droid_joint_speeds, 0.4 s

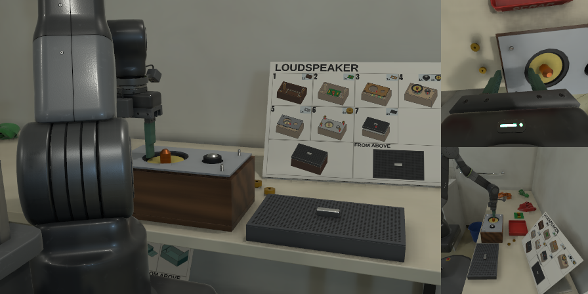R joints -30 32 97 0 51 30, 468 158 115, 0 0 -100, -1 -100 0, 57. Torso joints 411. Base. Camera -392 -328 381, 91 32 -26, 32 -95 -1

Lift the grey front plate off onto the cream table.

[0.00, 0.01, 0.00, 0.00, 0.00, 0.00, 0.84, 0.000, 0.000, 0.000, 0.000]
